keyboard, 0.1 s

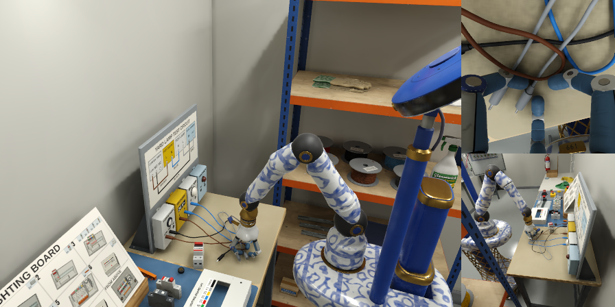R 77 1012 1094, -1 100 0, 96 1 29, 27, tips 0 -22 134, 19 11 133, -18 10 133. Base. Camera 1013, 1 46 89, 100 -1 0

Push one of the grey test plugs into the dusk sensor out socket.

> index -1 -1 0
